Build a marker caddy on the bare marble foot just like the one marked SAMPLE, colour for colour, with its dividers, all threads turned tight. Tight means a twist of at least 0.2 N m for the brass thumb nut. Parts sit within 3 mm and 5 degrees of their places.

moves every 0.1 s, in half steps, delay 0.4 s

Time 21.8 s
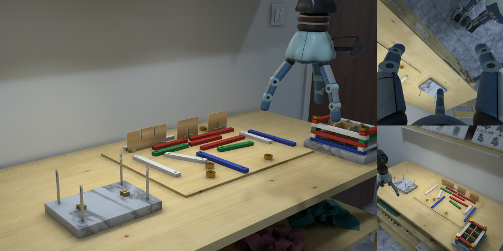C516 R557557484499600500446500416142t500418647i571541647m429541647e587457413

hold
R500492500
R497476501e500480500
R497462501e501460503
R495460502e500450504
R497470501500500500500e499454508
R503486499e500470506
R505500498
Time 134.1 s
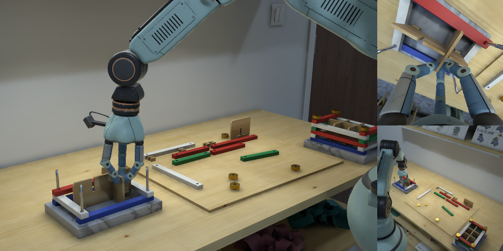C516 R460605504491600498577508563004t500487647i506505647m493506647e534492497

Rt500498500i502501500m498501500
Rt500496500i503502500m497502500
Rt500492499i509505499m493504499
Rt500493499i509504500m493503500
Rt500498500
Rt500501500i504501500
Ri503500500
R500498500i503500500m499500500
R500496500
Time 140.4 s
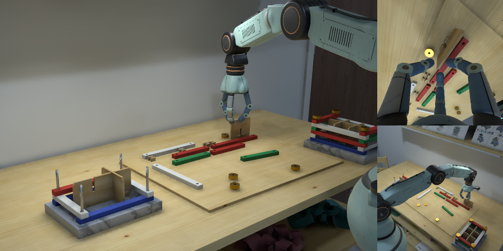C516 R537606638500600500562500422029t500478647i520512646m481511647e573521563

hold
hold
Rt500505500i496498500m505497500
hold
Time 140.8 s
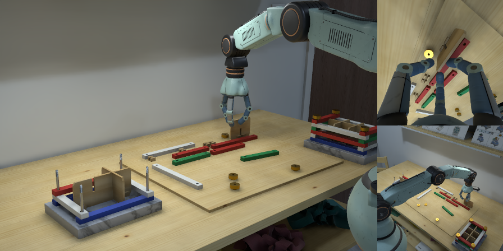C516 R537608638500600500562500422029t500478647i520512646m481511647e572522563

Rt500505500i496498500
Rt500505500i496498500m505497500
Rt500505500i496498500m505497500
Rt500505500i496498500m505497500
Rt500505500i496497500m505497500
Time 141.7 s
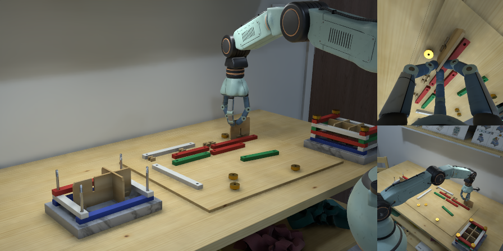C516 R536608638500600500562500422011t500487647i513508646m489506647e572522563

Ri495497500
Ri495496499
Rt500504499i496497497m504497498
Rt500506497i494496495m507496496
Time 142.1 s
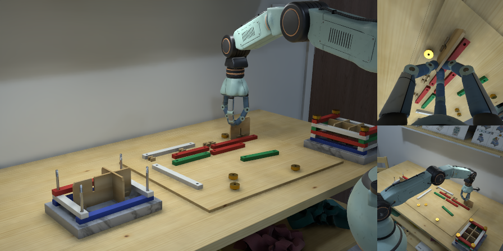C516 R537608638500600500562500422008t500487647i509506647m491506647e572522563

Ri495496496m506496497
R500492500t500506497
R499468499m505497498
R491446486501494501500
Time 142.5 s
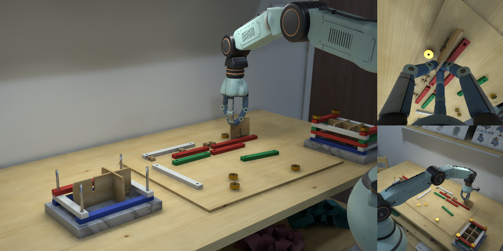C516 R537608638500600500562500422004t500486647i506504647m491505646e572522563

R474440455500484500500
R456442425500476500500
R444456408500472500500
R440468401499468499500
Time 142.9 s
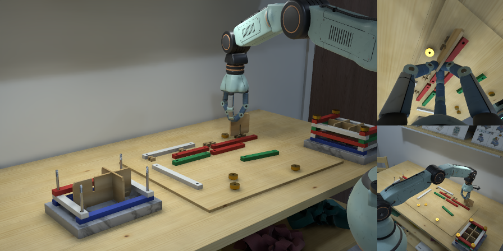C516 R536602637500600500564500423003t500487646i506504646m493505646e573517561

R438476397499466499500
R438482397499468499500
R438484397497468500500
R438486397499466501500
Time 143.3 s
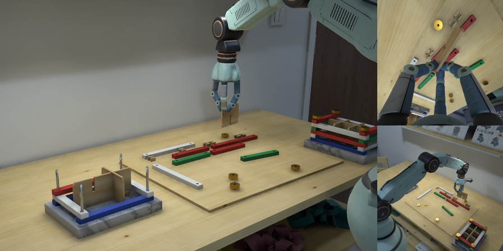C516 R526593621500600501576501435003t500487646i506504646m493505646e569501553

R435486397500466500500
R438486397499468499500
R437486395497466500500
R437486395499466501500
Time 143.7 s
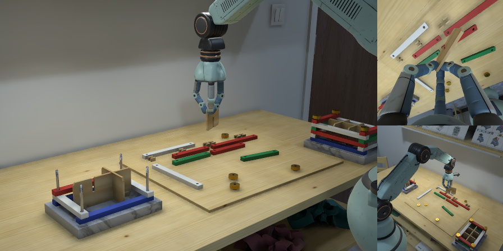C516 R512589598500600501590500457003t500487646i506504646m493505646e563488541

R437486395500466500500
R438486397499468499500
R435486397497468500500
R437486398499468501500
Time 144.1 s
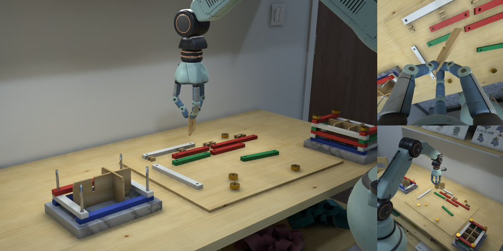C516 R497586572500600501599500484003t500487646i506504646m493505646e556480526

R438486397499466501500
R437486395500466500500
R437488395499466499500
R437488398497468500500
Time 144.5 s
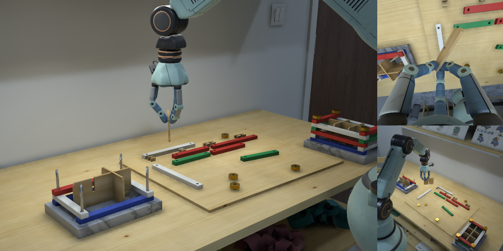C516 R483583549500600501600500509003t500487646i506504646m493505646e551479515

R440490401499468501500i496496497
R440492401499468501500
R443496407500470500500
R447504411500470500500
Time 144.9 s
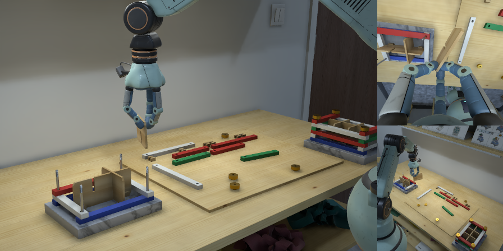C516 R471580529501600501595499532003t500487646i506504646m493505646e546480507

R451516420499474501500
R460526434499480501500
R476532461500488500500
R488530483499494501500
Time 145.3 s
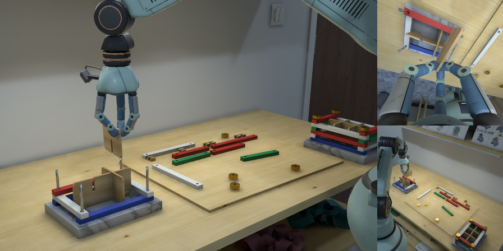C516 R458579507500600501585499553003t500487646i506504646m493505646e539485497

R496518496499498501500
hold
hold
R503502500500502503500
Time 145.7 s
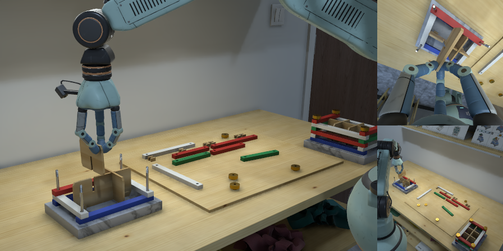C516 R450584495500600501577499564003t500487646i506504646m493505646e532493490

R504504501500504506500
R506502503499504504500t500506497i496497498
R504502501500504503500
R501504501
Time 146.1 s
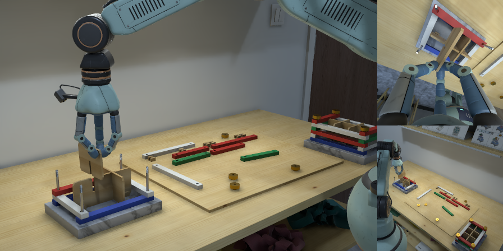C516 R450586495500600500577500564003t500487646i506504646m493505646e532495490

R500506500
R500512500
R500514500
R500516500
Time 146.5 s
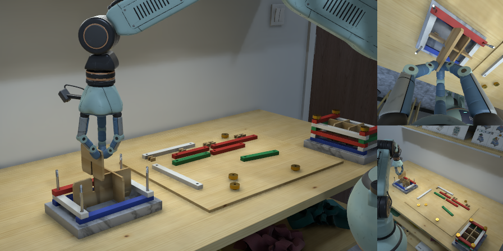C516 R451587495497600501578502562003t500488646i506505647m493505646e533492490

R500514500
R500508500t500506498m505496497
hold
hold
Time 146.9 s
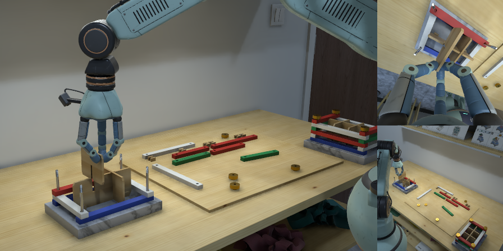C516 R451589495497600501578502562003t500488646i506505647m493505646e533493490

hold
R500514500
R500526500501500501500
R500526500
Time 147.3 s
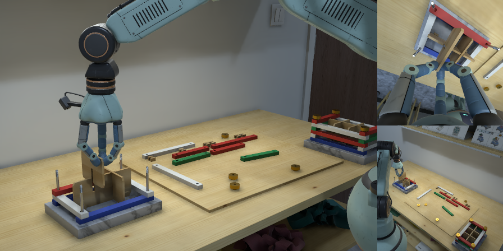C516 R451591495497600501578502562003t500488646i506505647m493505646e532494490

R499522499
R500520500
R500518500
R500510500
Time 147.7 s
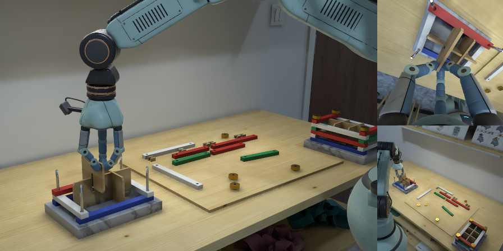C516 R451594495497600501578502562003t500488646i506505647m493505646e531495490

hold
R500500500
Rm506496496
R500502500
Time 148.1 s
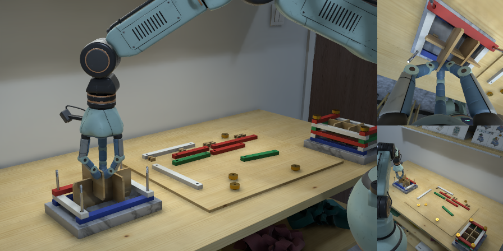C516 R451599495496600501578502562003t500488646i506505647m493505646e530497490

R500512500
R500522500m504496497
R501526501i494495496
R501524501
R500520500
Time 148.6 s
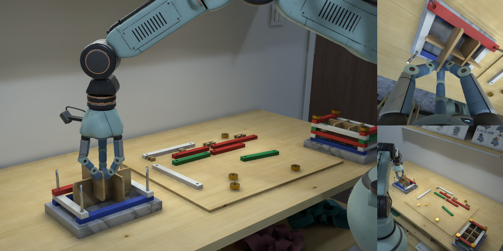C516 R451600495496600501578502562003t500488646i506505647m494505646e530498490

R500514500
R500506500
hold
R500504500
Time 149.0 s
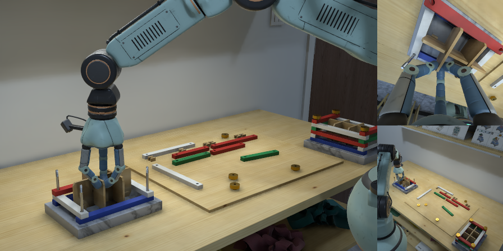C516 R451604495496600501578502562003t500488646i506505646m493505646e529500490

hold
R500500500
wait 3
Rt500505497i496497497m504497498
Rt500502499i498499499m502499499
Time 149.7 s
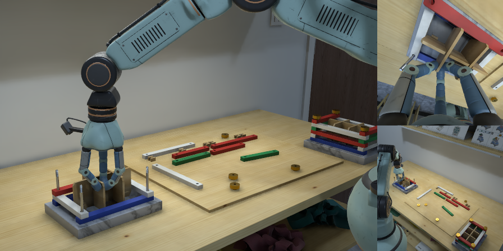C516 R451605496496600501578502562003t500488646i506505646m493505645e529501490

Rt500499500i501500500m499500500
Rt500497500i502501500m497501500
Rt500495500i504502500m496502500
Rt500494500i508504500m494503500
Rt500496500m494503501
Rt500499500m495502501
Ri503501500
R500498500
R500496500
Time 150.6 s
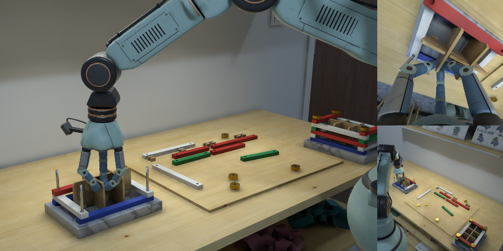C516 R451605496496600501578502562012t500483646i509507646m490507645e529501490

hold
hold
hold
Rt500490500i509505500m491505500
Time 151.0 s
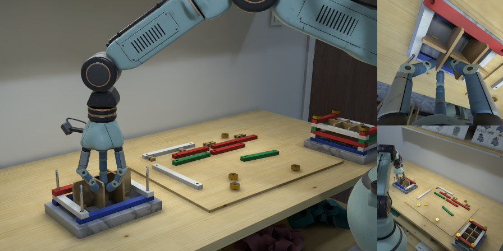C516 R451605495496600501578502562019t500482646i514509646m485509646e529501490

hold
hold
Rt500497500i506503501
Ri505502501
Ri506502501
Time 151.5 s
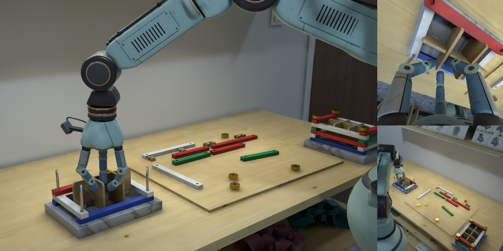C516 R451605495496600501578502562031t500475647i519512646m480512646e529501490

R500492503
R502470507i506502501
R512456522501494499500i505502501
R535462553501482499500i500500501
R553476581500472497500i498499500
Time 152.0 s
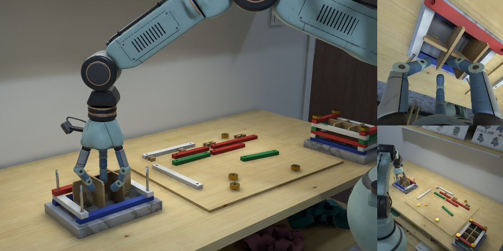C516 R451605495496600501578502562038t500472647i522513646m476514646e529500490

R562490598500466497500i497499500
R565502603500464497500
R565506603501466499500
R565508603501466499500
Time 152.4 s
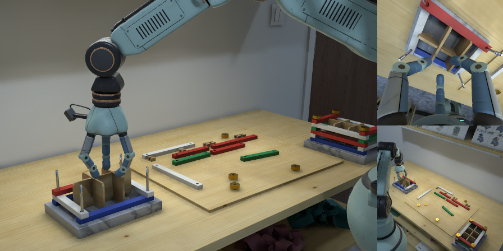C516 R456597504497600502573501569042t500472647i527515647m476514646e534492496

R566512605500464497500
R566512605500464497500
R566512602501464499500
R565510600501466499500
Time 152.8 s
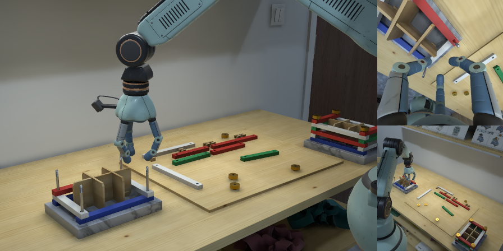C516 R468597523497600501555500584040t500472647i525514647m476514646e540487504

R565510603501466499500
R565512603501464499500
R565512603500464497500
R565512603500464497500
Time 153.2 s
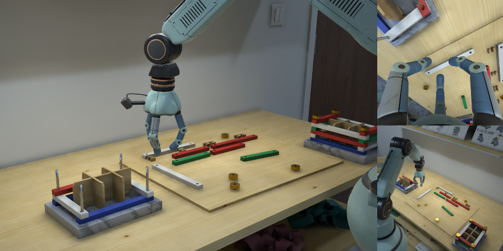C516 R483599546498600501530500595040t500472647i525514647m476514646e546485516

R566512602501464499500
R567512603501466499500
R565512603501466499500
R565514603501464499500
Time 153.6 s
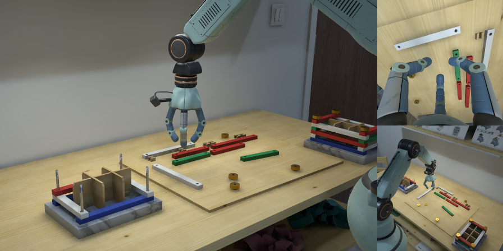C516 R499602572499600500501500600040t500472647i525514647m476514646e554487531

R563514599501464499500
R560514596500468500500
R559516595500468500500
R556518586501470499500
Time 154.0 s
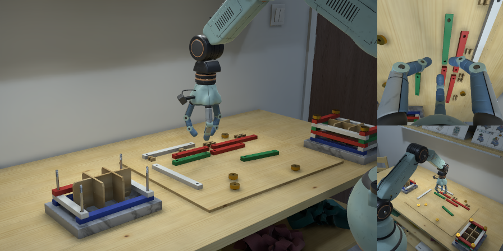C516 R514605595499600500474499597040t500472647i525514647m476514646e561493543

R551524579501472499500
R540528566501478499500
R525532543501486499500
R515528522
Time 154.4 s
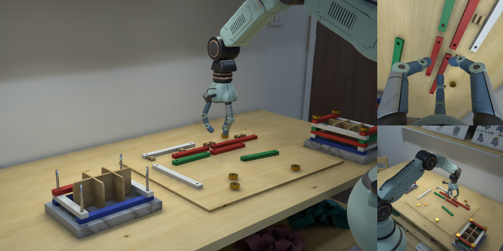C516 R525608613499600500453500588040t500472647i525514647m476514646e566501551

R506516508501498501500
hold
hold
R496498496503500500500
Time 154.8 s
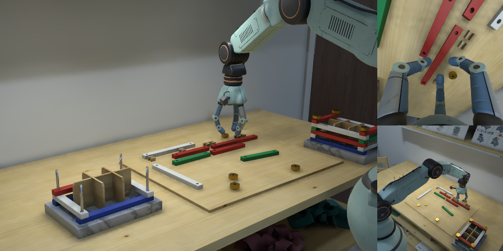C516 R534613627500600500439500579040t500472647i525514647m476514646e570512559

R491498492506500503500
R487498488507500504500
R483498486507502507500
R481496485509502508500
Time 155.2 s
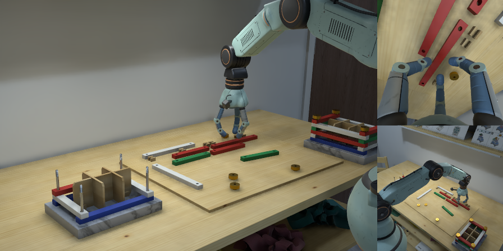C516 R535615628500600500438500579040t500472647i525514647m476514646e571514560

R484498485510500507500
R483498486509500505500
R481498485507502507500
R481496485509502508500
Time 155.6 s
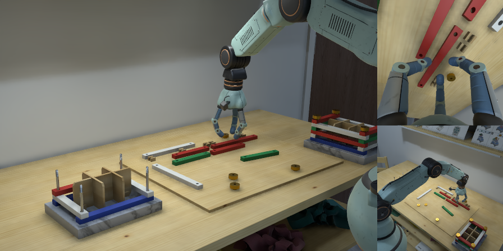C516 R532615626496600506439493579040t500472647i525514647m476514646e570507557

R484498485510500507500
R484498485510500507500
R486498486507502507500
R487500490506502506500
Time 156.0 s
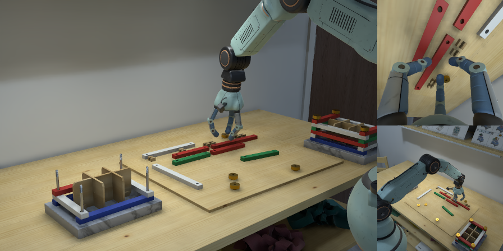C516 R528615623492599512440485579040t500472647i525514647m476514646e569503554

R493506493
R497506497501500501500
R499502499
R500500500
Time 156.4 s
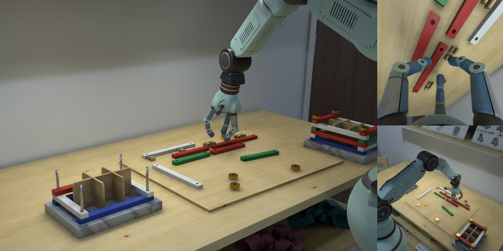C516 R524614620486597519442477578040t500472647i525514647m476514646e568499551

hold
hold
R500504500
R500508500
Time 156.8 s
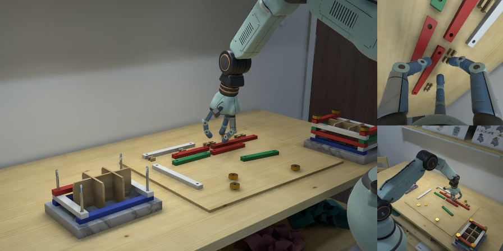C516 R523615619485597521442474578040t500472647i525514647m476514646e567498551

R500510500
R500510500
R501510501
R501508501
R500504500
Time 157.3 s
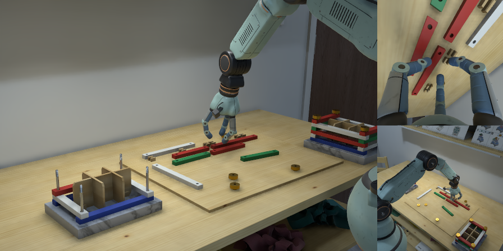C516 R523616619485597521442475578040t500472647i525514647m476514646e567499551

hold
hold
hold
R503500497501500501500
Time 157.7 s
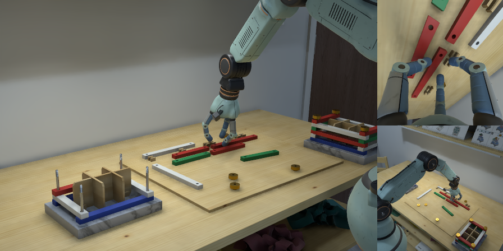C516 R524618620485597521442475578040t500472647i525514647m476514646e567500552

R506500494
R507500493
R505500491
hold
hold
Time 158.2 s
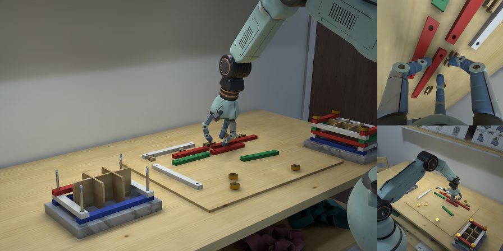C516 R524618619485597521442474577040t500472647i525514647m476514646e567500552

R500500500
hold
R500498500i499499500
R500492503499498499500t500504499i494497498m504497499
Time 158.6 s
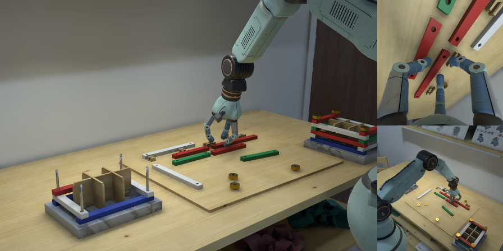C516 R525618618484596521443474577040t500472647i525514647m476514646e568498551

R502486507496498499500t500505498i493496497m506496498
R504490510494500497500t500501500i498499499m501499500
R506496511493500493500t500503500i496497499m504498499
R507500513491500492500t500499501i501500501m500500501
R509500514490500493500t500503499i496498499m505497499
